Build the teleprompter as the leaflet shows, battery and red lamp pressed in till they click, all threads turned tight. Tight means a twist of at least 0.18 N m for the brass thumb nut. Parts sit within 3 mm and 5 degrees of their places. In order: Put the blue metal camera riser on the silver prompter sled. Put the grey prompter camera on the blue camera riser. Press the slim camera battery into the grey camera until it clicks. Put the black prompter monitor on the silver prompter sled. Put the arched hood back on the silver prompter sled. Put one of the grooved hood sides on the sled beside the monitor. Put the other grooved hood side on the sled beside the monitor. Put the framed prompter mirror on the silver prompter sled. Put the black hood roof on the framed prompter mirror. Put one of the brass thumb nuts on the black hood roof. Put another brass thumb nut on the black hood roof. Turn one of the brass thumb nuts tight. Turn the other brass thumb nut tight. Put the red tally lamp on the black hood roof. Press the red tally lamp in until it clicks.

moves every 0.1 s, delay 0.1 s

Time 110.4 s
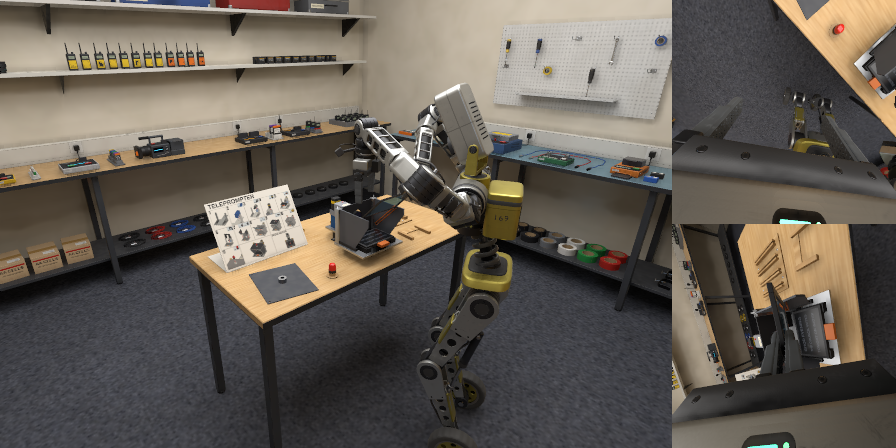C524 R562644657484566573546571446006e590567674 L518612567500600500538500592110e552584509

R500500500
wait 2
R499503501
R498506502
R498507503
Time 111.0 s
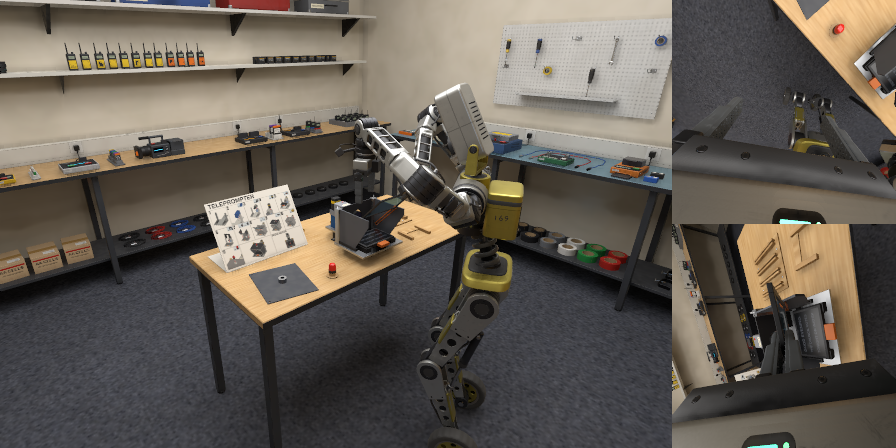C524 R562645658484566573545571446006e589567674 L518612567500600500538500592110e552584509

R497506504
R496505504
R496505504
hold
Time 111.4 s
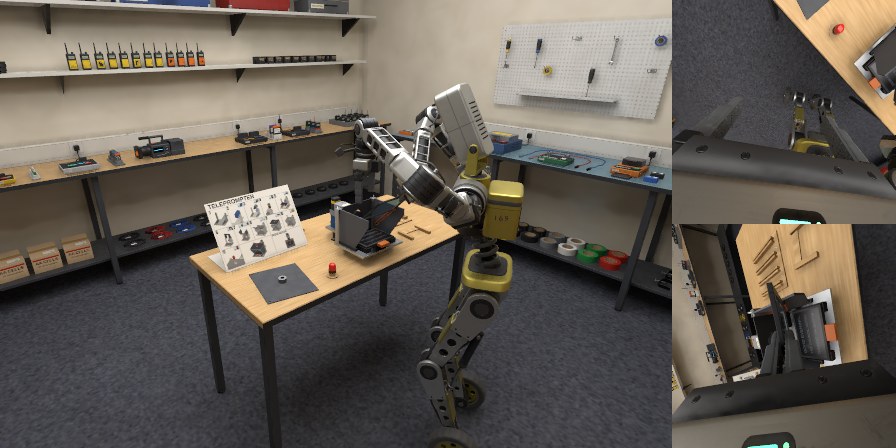C524 R561647659484566573546571446006e588569675 L518612567500600500538500592110e552584509

hold
hold
R496506505
R491513511e495505502
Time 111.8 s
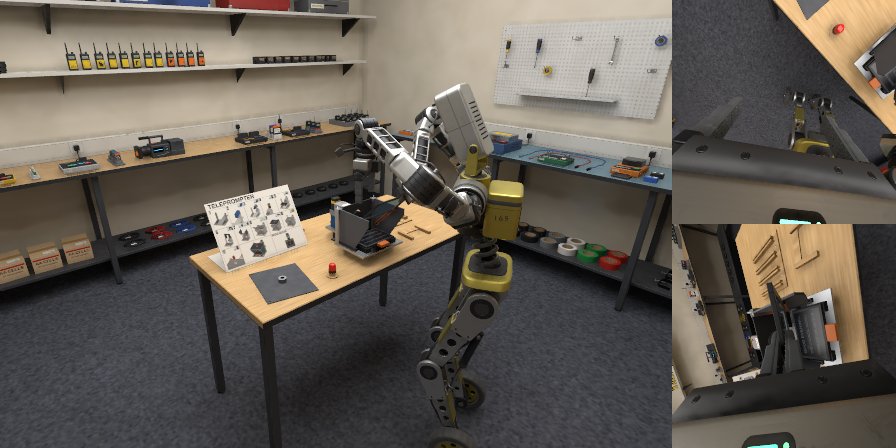C524 R560648660484566573545571446006e587569675 L518612567500600500538500592110e552584509

R485521516e492510504
R482527520e489515507
R480530523e487518509
R480529523
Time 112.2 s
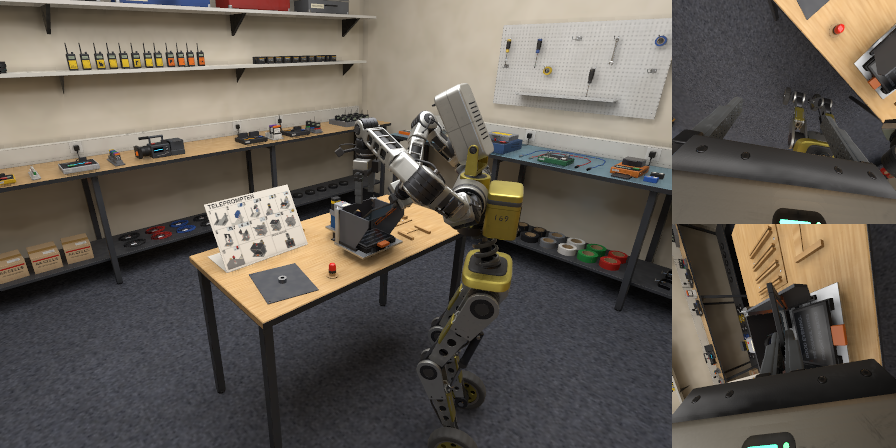C524 R553659668484566573545571446006e584574678 L518613567500600500538500592110e552584509

R481528522
R483526520
R488519514
R493510508
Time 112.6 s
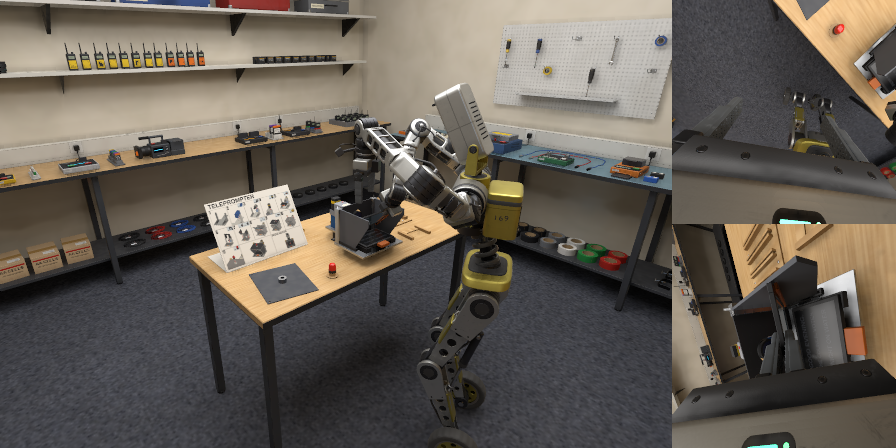C524 R546671677484567573546570446006e579582682 L518612567500600500538500592110e552584509

R496505504
R497503502
hold
hold
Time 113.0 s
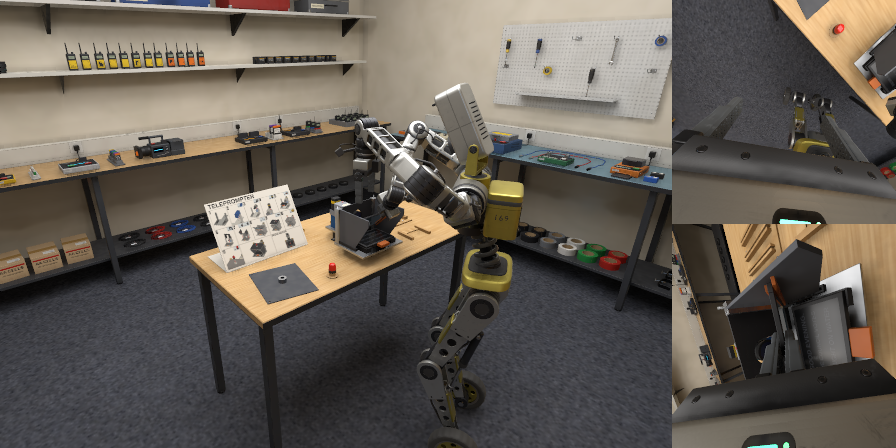C524 R544673679483567573546571446006e577584683 L518612567500600500538500592110e552584509

hold
R500501501501500500524
hold
R500501501
hold
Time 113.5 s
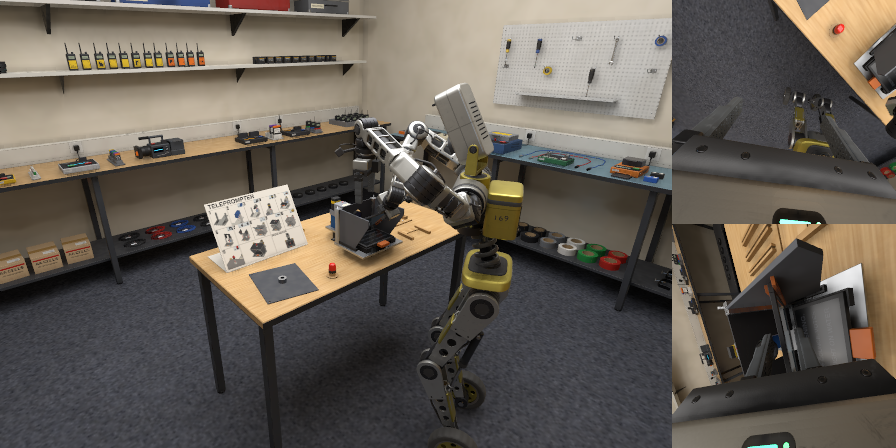C524 R544673679483566573546571446030e577584682 L518613567500600500538500592110e552584509

R500500500
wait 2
R505493494 L492510505501491502460
R510485489499501501500 L483521510503480504460
R512479489497504505500 L473533514505468505467
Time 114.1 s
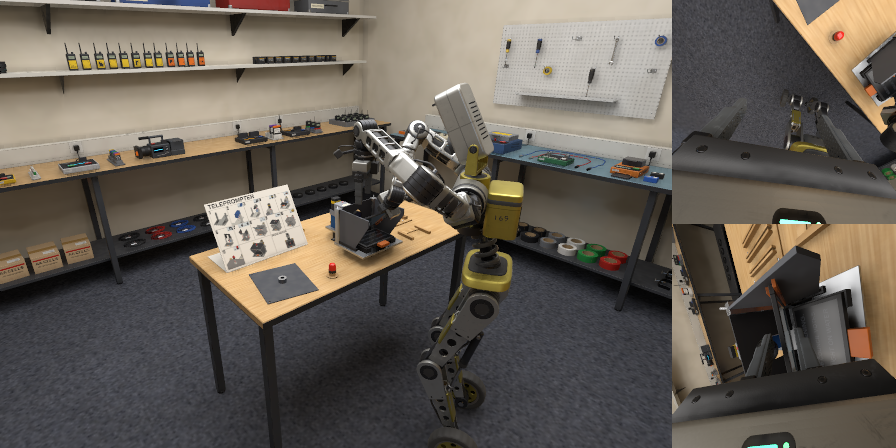C524 R545671677483566573545571446030e578584682 L515615569498600501529500596083e551584509

R513477493495509510500 L465542519507460507500e486512504
R510480504490519520500 L462546522508456507500e483514506
R505484516486528528500 L462546522510455506500e482516507
R503487521484531530500 L462546522512456506500e484514509
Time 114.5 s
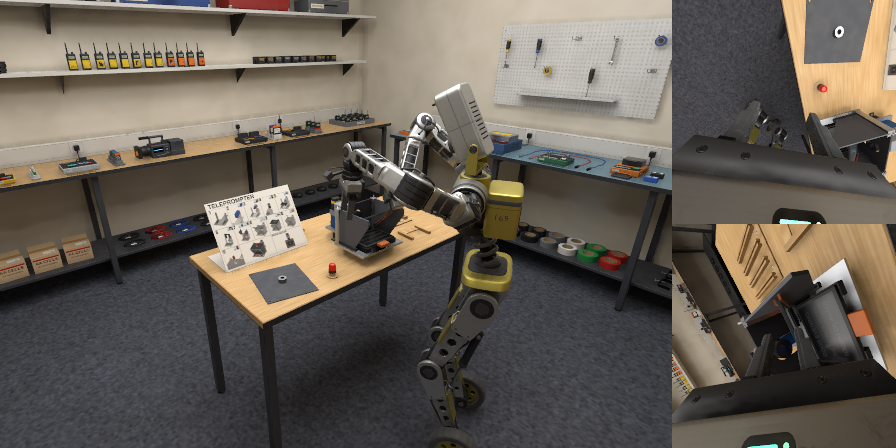C524 R550662677482570569516571431030e584577685 L501634577487599507470489595066e546589511

R503487522484532530500e531491530 L461546522514456506500e483515510
R503487521483533529500 L461545522516456505500e481518512
R502487520483534528500e530506538 L462545522517457504500e481516515
R502487521483535527500e530513538 L462546522518458503500e482515518
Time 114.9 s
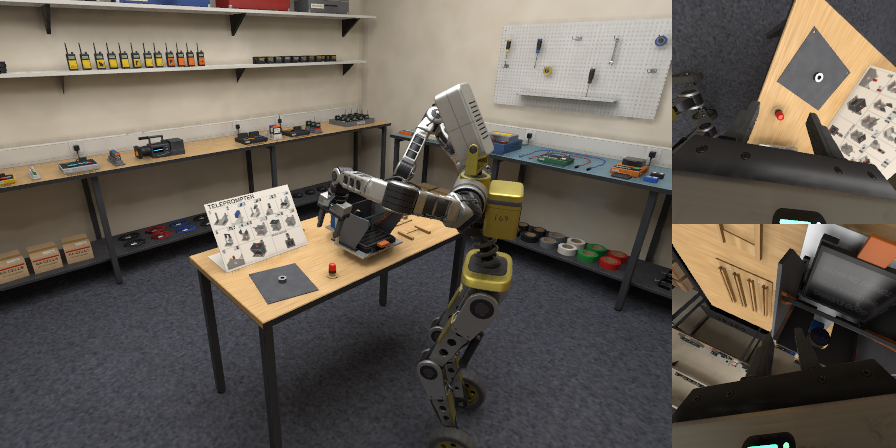C524 R551656686480578559451545425030e597573699 L484654587473595514420470553066e537595517

R503487522483536525500 L461546522520459502500e481520520
R503487521483536524500e531516531 L461545521522459502500e481527520
R503487521483537523500e529520530 L462545521523459501500
R503487522483538522500e529515523 L462545522524460500500
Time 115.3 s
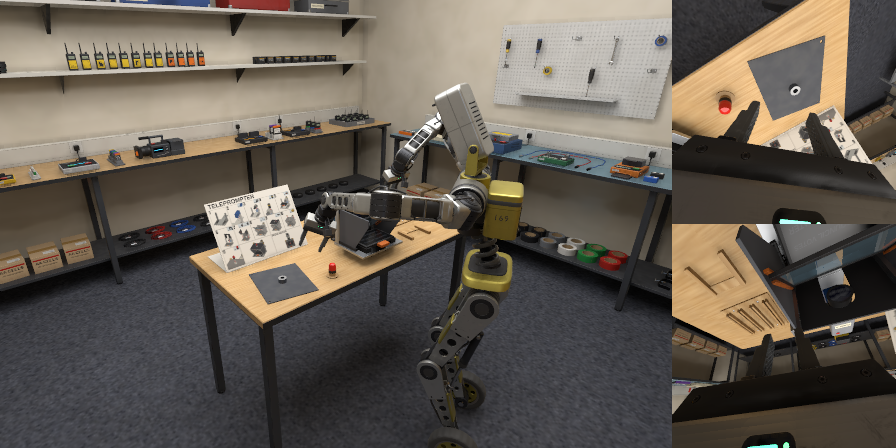C524 R553650695479585549409501459030e611579714 L468674596460589521408463486066e529604526

R502487521483538520500e528511517 L461545522525461500500
R502487520482539519500e527511514 L461546521527462499500
R502486520482539518500e526511512 L462544521528464498500
R503487521482540516500e523511510 L470535517523471498500
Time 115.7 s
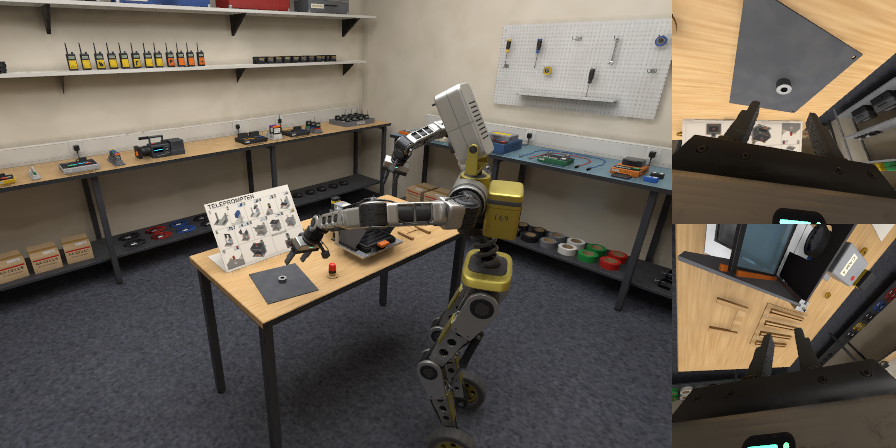C524 R554644704478590538407468520030e624585722 L451694606449581527434483427066e522617539

R503486521483541515500e521510508 L480524512516480499500
R503486521483541514500e518510507 L489511506508490500500
R503486520482541513500e515515508 L496503501503497501500
R503487520482541512500e512516508 L499499500
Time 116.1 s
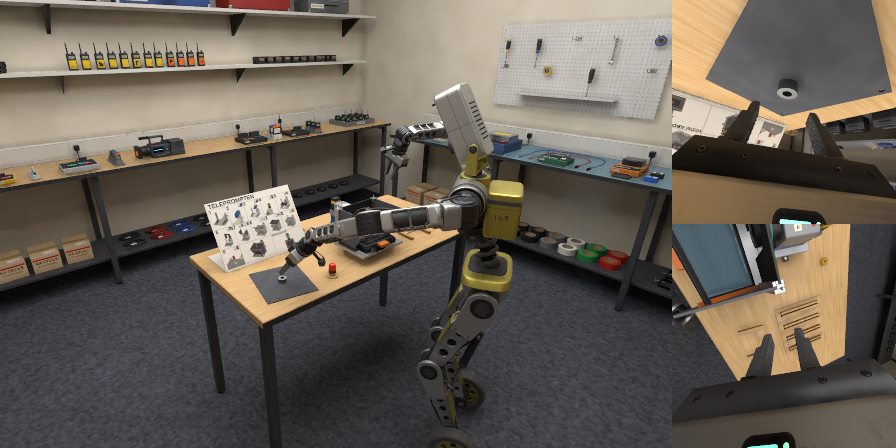C524 R555638714477593527446464577030e634590726 L444702610443577530454500411065e521628548

R503487521482542510500e510511505
R502486521482542508500e509505502
R502487520482541507500e507503501
R502489516486534505500
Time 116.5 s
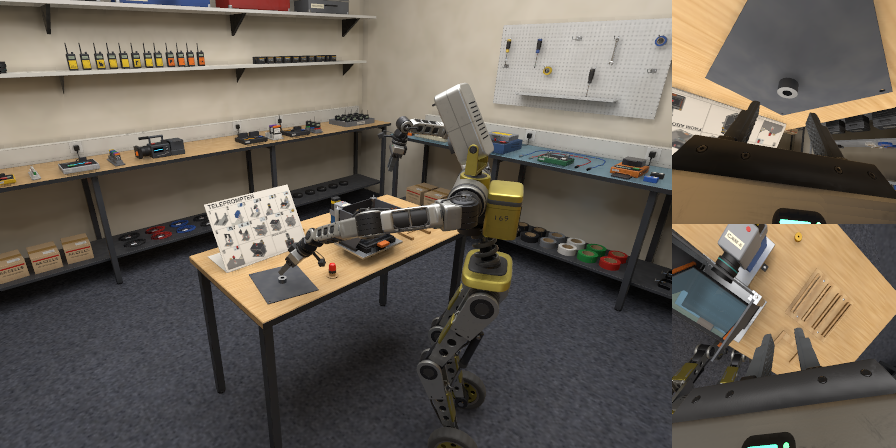C524 R557632723476596515508486599030e638595728 L444703610443576530454500411065e521628548

R502492512490524503500
R501496506495513502500
hold
R500500500500500500500
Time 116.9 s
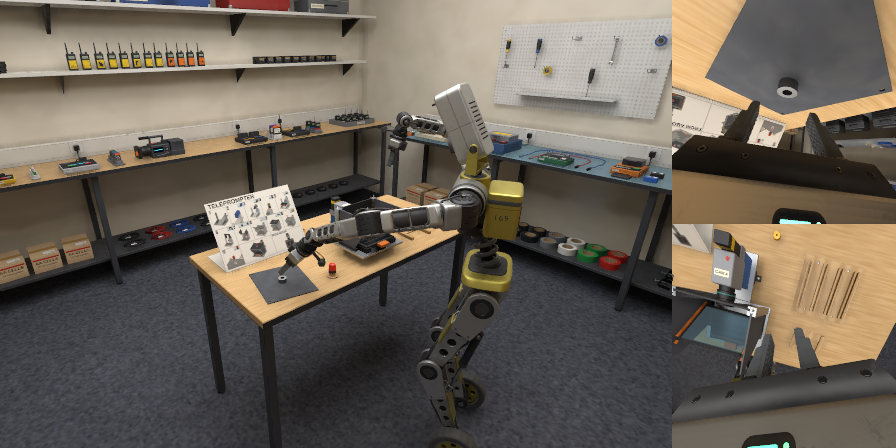C524 R557629727476596510539500592030e640595729 L444702610443576530454500411065e521628548

hold
hold
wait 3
L497508501
L494518502
